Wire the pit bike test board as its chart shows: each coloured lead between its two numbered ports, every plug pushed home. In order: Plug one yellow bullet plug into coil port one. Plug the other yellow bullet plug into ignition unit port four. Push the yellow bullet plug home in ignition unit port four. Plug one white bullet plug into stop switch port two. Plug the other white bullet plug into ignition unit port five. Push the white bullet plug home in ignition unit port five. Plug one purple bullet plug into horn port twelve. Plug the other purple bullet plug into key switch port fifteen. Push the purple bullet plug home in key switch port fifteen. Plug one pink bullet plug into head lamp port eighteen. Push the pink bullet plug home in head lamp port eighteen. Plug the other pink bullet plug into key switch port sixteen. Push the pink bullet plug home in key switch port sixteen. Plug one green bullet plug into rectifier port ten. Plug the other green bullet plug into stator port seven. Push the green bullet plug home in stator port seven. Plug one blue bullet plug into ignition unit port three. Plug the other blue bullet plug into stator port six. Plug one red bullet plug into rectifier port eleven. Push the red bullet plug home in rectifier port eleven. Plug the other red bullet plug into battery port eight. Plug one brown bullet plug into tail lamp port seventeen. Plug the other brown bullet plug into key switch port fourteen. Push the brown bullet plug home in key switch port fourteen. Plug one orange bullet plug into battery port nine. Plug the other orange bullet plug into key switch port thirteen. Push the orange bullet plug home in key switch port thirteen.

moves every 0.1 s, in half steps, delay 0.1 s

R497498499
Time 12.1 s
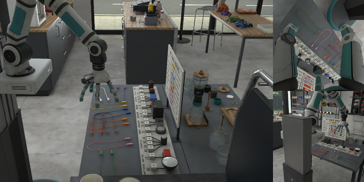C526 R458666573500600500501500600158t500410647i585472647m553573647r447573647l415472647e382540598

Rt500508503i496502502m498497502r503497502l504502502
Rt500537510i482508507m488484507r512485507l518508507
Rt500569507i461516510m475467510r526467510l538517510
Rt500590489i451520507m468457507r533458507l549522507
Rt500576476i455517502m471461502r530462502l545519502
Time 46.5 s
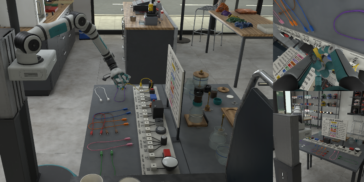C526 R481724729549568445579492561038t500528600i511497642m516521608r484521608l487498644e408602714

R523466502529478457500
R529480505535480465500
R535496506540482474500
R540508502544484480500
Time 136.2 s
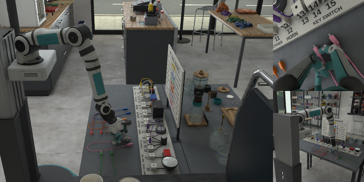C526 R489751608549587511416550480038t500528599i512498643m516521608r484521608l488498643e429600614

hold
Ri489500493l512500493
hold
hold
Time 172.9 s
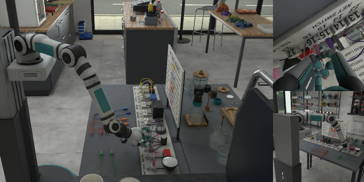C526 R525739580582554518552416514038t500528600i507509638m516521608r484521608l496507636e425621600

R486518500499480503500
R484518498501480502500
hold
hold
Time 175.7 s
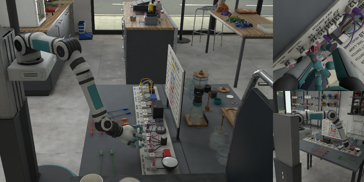C526 R511732576576558529562422492039t500528599i520494646m516521608r484521608l481494646e419611593

R458490484550516529500
R460494486548514533500
R461494488546514537500
R462496487541516540500
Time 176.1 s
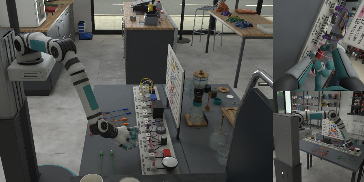C526 R501730572566561544575451455038t500528600i520494646m516521608r484521608l481494646e414612587

R462496487536516543500
R463496488534516547500
R463496488530518549500
R463498488525518553500
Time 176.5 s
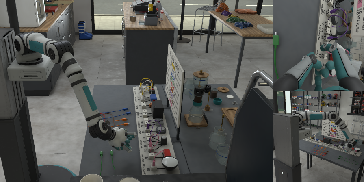C526 R493730570552567553578487439038t500528600i520494646m516521608r484521608l481494646e412613586

R465500490519520554500
R465502490513522556500
R466502492510522556500
R466506492506522556500
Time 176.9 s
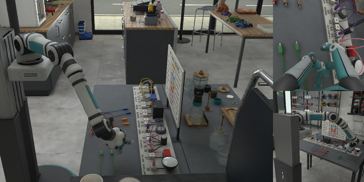C526 R484731566529577557561531427039t500528599i520494646m516521608r484521608l481494646e413616586

R466512492500524555500
R470520494496524555500
R473524496494522549500
R479524497492518539500
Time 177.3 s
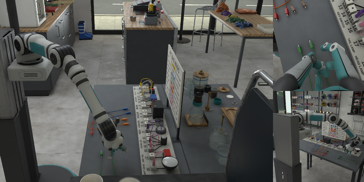C526 R477735564505584554530550419038t500528600i520494646m516521608r484521608l481494646e415622587

R484518498493514529500
R490510499493510519500
R493504500497504509500
hold
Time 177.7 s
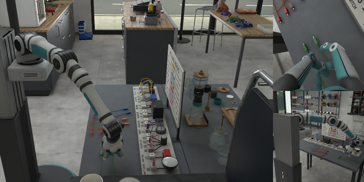C526 R474739563494586550513550414039t500528599i520494646m516521608r484521608l481494646e416626589

R498500501498500501500
hold
hold
R497504514
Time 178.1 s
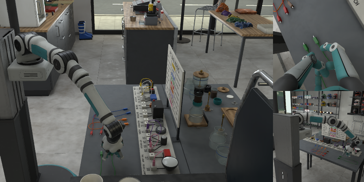C526 R473739563493587549511550414038t500528600i520494646m516521608r484521608l481494646e416626589

R495514525502500499500
R493526536502502499500
R493534540499504498500
R495534532
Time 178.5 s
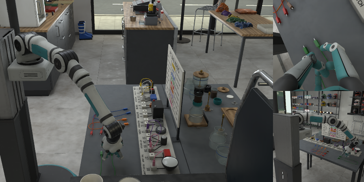C526 R473743568493586550511550414039t500528599i520494646m516521608r484521608l481494646e417625590

R496530519
R495524511
R499514506
hold
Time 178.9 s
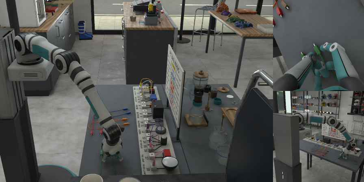C526 R472750572494587549510550414038t500528600i520494646m516521608r484521608l481494646e418627591

hold
hold
Ri493502499l507502499
Ri488503493l512504493
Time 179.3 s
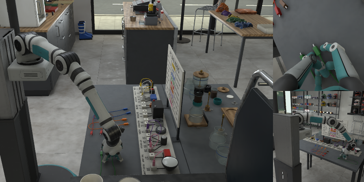C526 R472751573494587549510550414039t500528599i519494646m516521608r484521608l481494646e418628591

Ri488503493l512504493
Ri488504493l512504493
Ri488503492l512502492
Ri488501492l512501492
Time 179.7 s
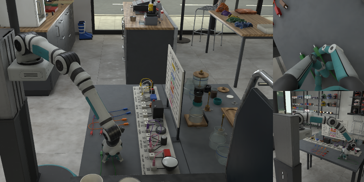C526 R472751573494587549510550414038t500528600i512498643m516521608r484521608l488498643e418628591

hold
Rl512500493
Ri489500493
hold
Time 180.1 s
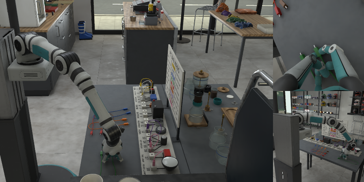C526 R472751573494587549510550414038t500528599i512498642m516521608r484521608l488498642e418628591

hold
R497482502
R497460502
R495430503493496504500
R490406507484492508500
